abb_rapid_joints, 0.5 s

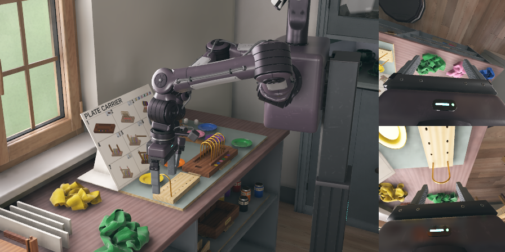R joints 88 0 -106 79 -53 2 89, 466 162 140, 5 36 -93, -99 17 1, 71. L joints 16 121 -28 112 -70 24 105, 332 508 285, 0 0 -100, 0 100 0, 110. Torso joints 779. Base. Camera -159 1765 973, 29 -88 -36, -95 -32 0
T_ROB_R: MoveAbsJ [88.1,0.2,-105.8,78.7,-52.8,1.8,89.3], vmax, fine, tool0;
T_ROB_R: g_MoveTo 71.2;
T_ROB_L: MoveAbsJ [16.1,121.1,-27.6,112.3,-69.8,24.1,104.9], vmax, fine, tool0;
T_ROB_L: g_MoveTo 110.0;
Set_torso [779.0];
Set_base [0.0,0.0,0.0];

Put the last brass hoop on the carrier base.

T_ROB_R: MoveAbsJ [87.6,-1.4,-105.8,76.7,-52.6,1.8,89.0], vmax, fine, tool0;
Set_base [-0.1,-0.1,0.0];
